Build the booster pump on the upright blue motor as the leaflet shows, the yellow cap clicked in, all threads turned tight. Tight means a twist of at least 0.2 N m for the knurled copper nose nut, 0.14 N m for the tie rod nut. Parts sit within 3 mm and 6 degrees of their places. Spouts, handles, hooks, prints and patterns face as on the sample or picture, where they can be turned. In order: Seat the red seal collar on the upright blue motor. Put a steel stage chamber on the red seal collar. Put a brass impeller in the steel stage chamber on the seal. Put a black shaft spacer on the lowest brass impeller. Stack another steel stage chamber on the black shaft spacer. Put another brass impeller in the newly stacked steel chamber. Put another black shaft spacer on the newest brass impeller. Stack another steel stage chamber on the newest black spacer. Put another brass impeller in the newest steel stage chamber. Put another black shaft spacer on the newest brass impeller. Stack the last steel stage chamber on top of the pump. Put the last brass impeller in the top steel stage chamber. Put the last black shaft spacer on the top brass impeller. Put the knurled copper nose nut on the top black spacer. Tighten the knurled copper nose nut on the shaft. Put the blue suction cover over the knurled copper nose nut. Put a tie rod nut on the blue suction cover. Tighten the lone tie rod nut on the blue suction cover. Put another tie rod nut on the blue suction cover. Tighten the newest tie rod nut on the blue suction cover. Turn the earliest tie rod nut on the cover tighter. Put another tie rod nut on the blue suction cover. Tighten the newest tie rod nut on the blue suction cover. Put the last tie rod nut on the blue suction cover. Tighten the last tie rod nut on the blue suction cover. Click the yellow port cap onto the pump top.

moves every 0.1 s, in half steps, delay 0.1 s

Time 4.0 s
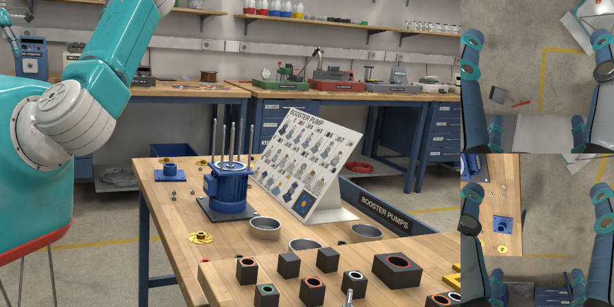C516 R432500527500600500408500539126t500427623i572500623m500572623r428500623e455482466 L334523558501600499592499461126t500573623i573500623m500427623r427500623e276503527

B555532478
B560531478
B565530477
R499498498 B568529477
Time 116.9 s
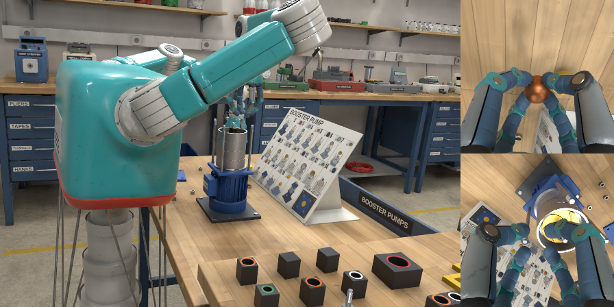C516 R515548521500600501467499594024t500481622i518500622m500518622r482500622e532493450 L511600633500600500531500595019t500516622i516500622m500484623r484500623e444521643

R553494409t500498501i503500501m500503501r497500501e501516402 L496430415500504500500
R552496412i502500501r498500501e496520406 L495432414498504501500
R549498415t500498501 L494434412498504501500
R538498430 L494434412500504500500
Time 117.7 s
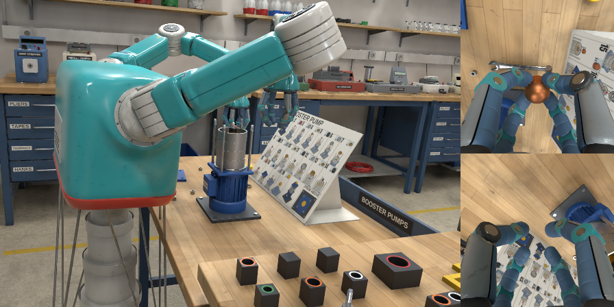C516 R531547495500600500467500594028t500479623i520500623m500521623r480500623e530499423 L509572595500600500538500593019t500516622i516500622m500484623r484500623e450505633

L494440407500504500500
L494442405498504501500e526462453
L494444405498506501500
L494444405
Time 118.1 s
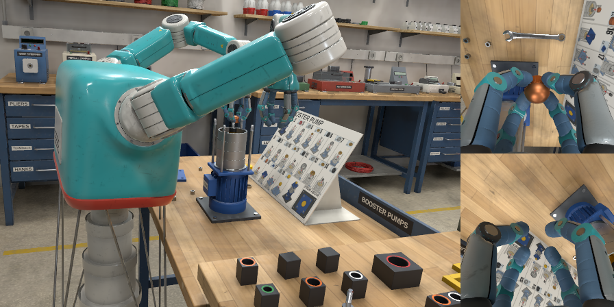C516 R531547495500600500467500594028t500479623i521500623m500521623r480500623e530499423 L508562577500600500540500591019t500516622i516500622m500484623r484500623e454499626

L494446405500504500500
L493448403500506500500
L493452403500506500500
L493456403500504500500
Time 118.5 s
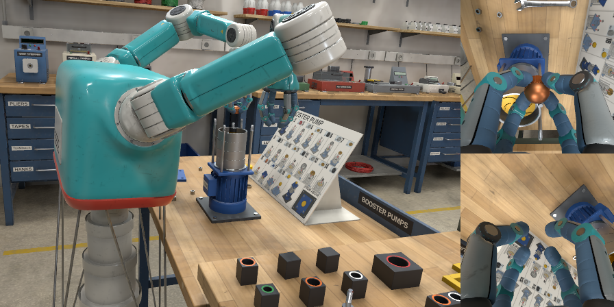C516 R531547495500600500467500594028t500479623i521500623m500521623r480500623e530499423 L507549554500600500545500590019t500516622i516500622m500484623r484500623e461490609

L494462405500504500500
L495480424498504501500
L497498450
L498504475499502498500
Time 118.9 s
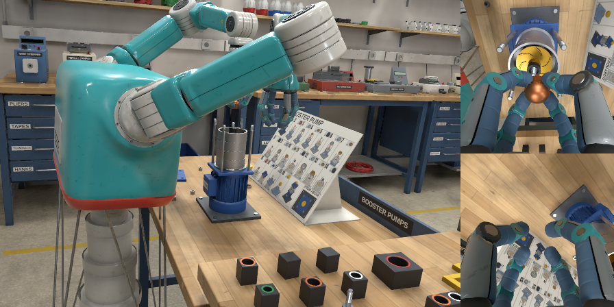C516 R530547495500600500467500594028t500479623i521500623m500521623r480500623e530499423 L506545539499600500547500588019t500516622i516500622m500484623r484500623e465488599

hold
hold
hold
L498514501
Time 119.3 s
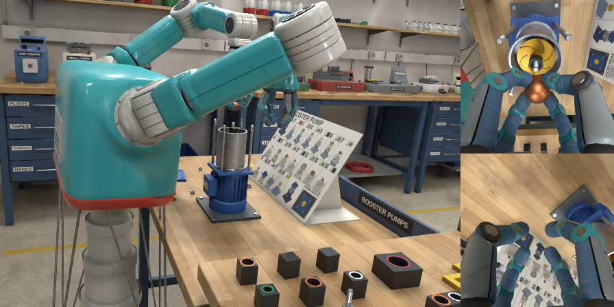C516 R530547495500600500467500594028t500479623i521500623m500521623r480500623e530499423 L506546537500600500547500588019t500516622i516500622m500484623r484500623e466488596

L496530500
L496534500
L497530499
L498516501
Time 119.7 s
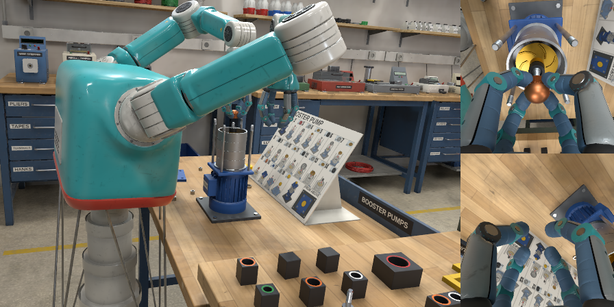C516 R530547495500600500467500594028t500479623i521500623m500521623r480500623e530499423 L506553537500600500547500588019t500516622i516500622m500484623r484500623e468490597

hold
hold
hold
L497500499
L497504497
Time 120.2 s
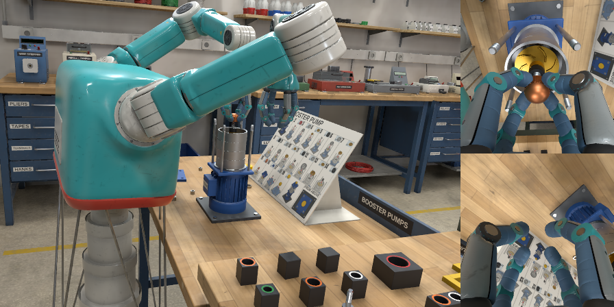C516 R530547495500600500467500594028t500479623i521500623m500521623r480500623e530499423 L505554537500600500547500588019t500516622i516500622m500484623r484500623e468490597

L497508499498500501500
L497508499
L500506500
L499508498
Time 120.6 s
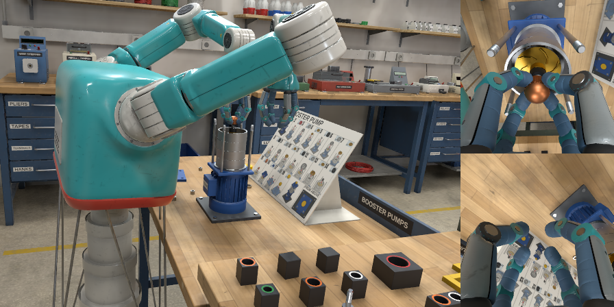C516 R531547495500600500467500594028t500479623i521500623m500521623r480500623e530499423 L505556537500600499547501588019t500516622i516500622m500484623r484500623e468491598

L497508499
L497508499
L497504499
L497496499
hold
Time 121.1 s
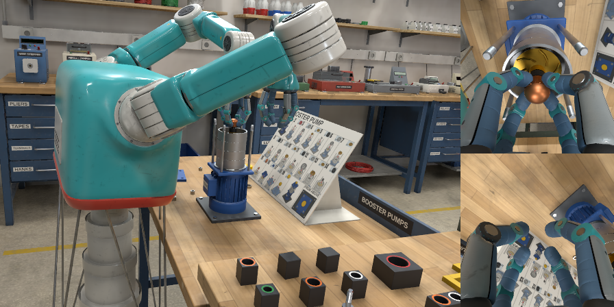C516 R530547495500600500467500594028t500479623i521500623m500521623r480500623e530499423 L505557537500600499547501588019t500516622i516500622m500484622r484500622e469492598

hold
hold
hold
hold
L497498499502548499500
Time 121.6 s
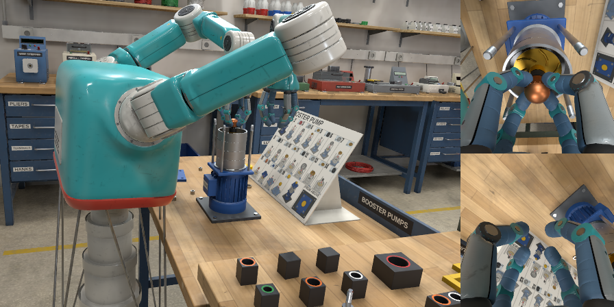C516 R531547495500600500467500594028t500479623i521500623m500521623r480500623e530499423 L505557537500600499547501588019t500516622i516500622m500484623r484500623e469492598

L497498499502596499500
L497496499500614500500
L497496499500616500500
L497498499500616500500
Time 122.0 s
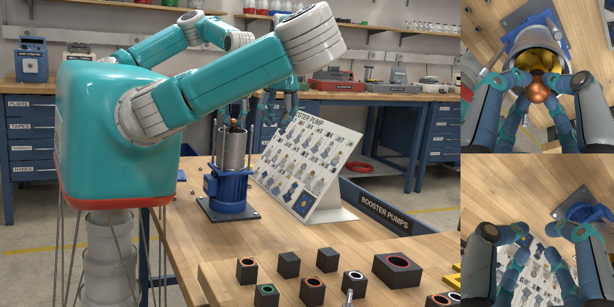C516 R531547495500600500467500594028t500479623i521500623m500521623r480500623e530499423 L505557537500600500587500549019t500516622i516500622m500484623r484500623e471497599

L497498499500616500500
L497496499499616498500i484501491r518501490
L497496499499616498500
L497498499500616500500
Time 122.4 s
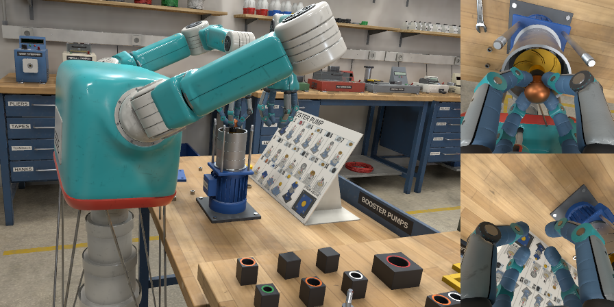C516 R531547495500600500467500594028t500479623i521500623m500521623r480500623e530499423 L506557537500600500594500465019t500516622i516500622m500484623r484500623e475504601

L497496499500616500500
L497496499499614498500
L496496500497616499500
L496496500500616500500
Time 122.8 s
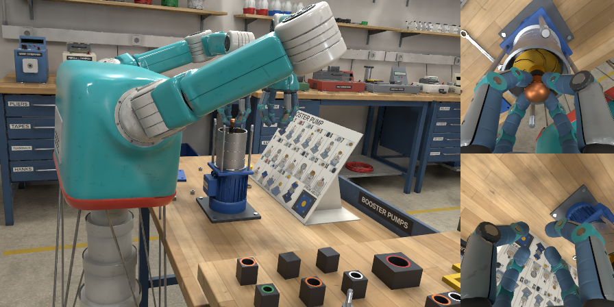C516 R531547495500600500467500594028t500479623i521500623m500521623r480500623e530499423 L506557537500600501534501406019t500516622i516500622m500484622r484500623e477510602

L497496499500616500500
L497496499500616500500
L496496500499616498500i483501491r518501490
L497496499499616498500i483501491r518501490
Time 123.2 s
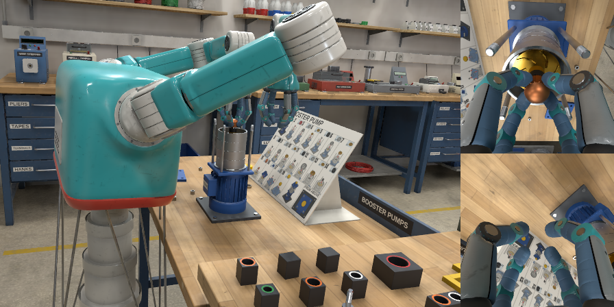C516 R531547495500600500467500594028t500479623i521500623m500521623r480500623e530499423 L505558537500600501441500419019t500516622i516500622m500484623r484500622e479517602

L497496499500616500500i483501491r517501490e504512498
L497496499500616500500i484501491r518501490e498494501
L497498499500608500500t500491496i487501494m500514493r514501493
L497496499499568498500t500497499i496500498m500505498r505500498e499500503
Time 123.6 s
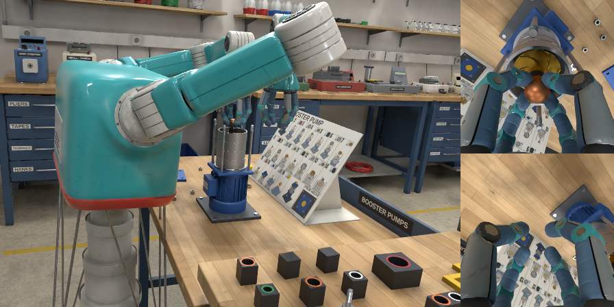C516 R531547495500600500467500594028t500479623i521500623m500521623r480500623e530499423 L505558537500600501400500492019t500516622i516500622m500484623r484500622e480518602

L497494499500526500500t500501500i501500500m500499500r499500500
L497494499t500502500i502500500m500498500r498500500
L497494499500492500500t500503500i503500500m500497500r497500500
L497494499500450500500t500504500i504500500m500497500r496500500
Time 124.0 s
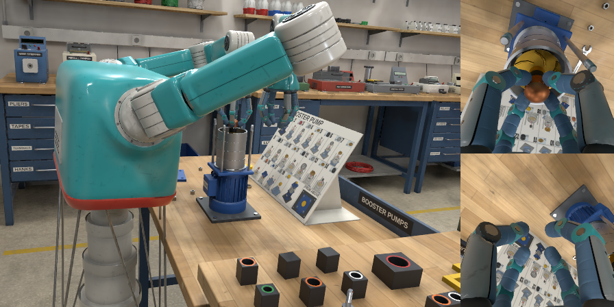C516 R531547495500600500467500594028t500479623i521500623m500521623r480500623e530499423 L505557537500600501401499512023t500518623i518500623m500481623r481500623e480518602

L497496499500406500500m500497500
L499498498500384500500
L500498500500382500500
L498498501501382502500t500501500i502500500m500499500r499500500e489470500
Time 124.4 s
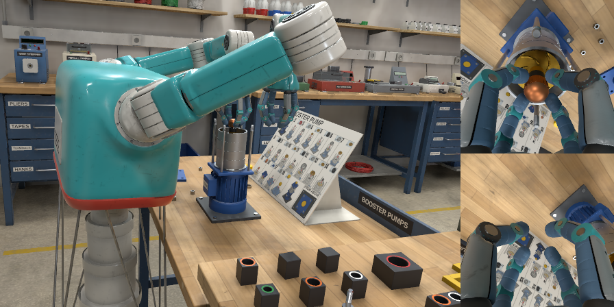C516 R530547495500600500467500594028t500479623i521500623m500521623r480500623e530499423 L505557536500600500416500446030t500521623i521500623m500478623r478500623e478514602

L497498499501382502500t500502500m500499500r499500500
L499498498500380500500m500499500r498500500
L500498500500380500500m500499500
L498498501500382500500m500499500r499500500
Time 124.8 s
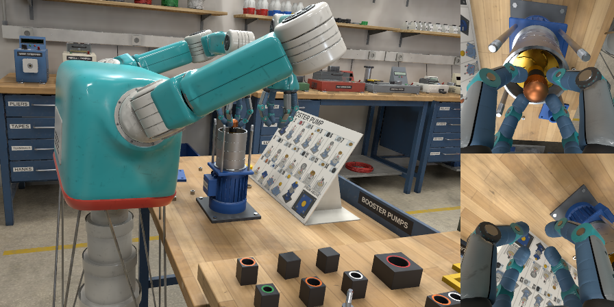C516 R530547495500600500467500594028t500479623i521500623m500521623r480500623e530499423 L505557536500600500478500402032t500523623i523500623m500477623r477500623e477509602

L497496499502382499500i501500500
L497496499501382502500e486466493
L498498501501380502500
L498498501500380500500
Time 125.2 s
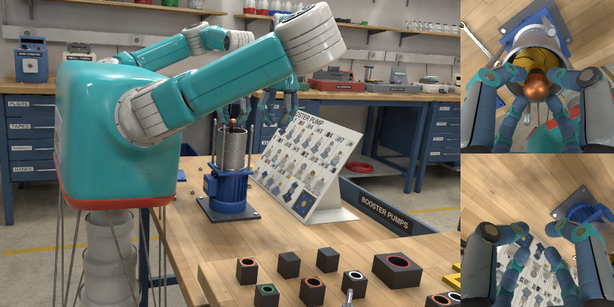C516 R530547495500600500467500594028t500479623i521500623m500521623r480500623e530499423 L505557536500600500562500421033t500523623i524500623m500477623r476500623e474503601

L497498499502380499500
L499496498503382501500
L500496500500382500500
L498498501500382500500e481462484
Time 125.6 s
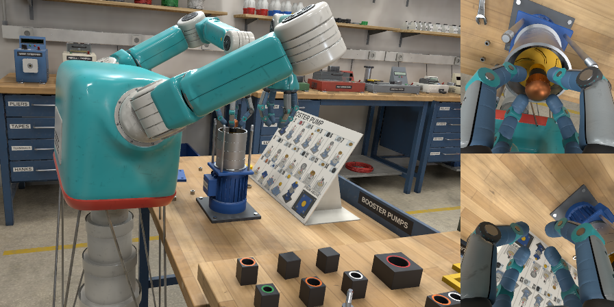C516 R530547495500600500467500594028t500479623i521500623m500521623r480500623e530499423 L505557536499600501599501510033t500523623i524500623m500476623r476500623e470494598

L498498501500382500500
L499496498500380500500
L497496499501388502500
L498496501501430502500
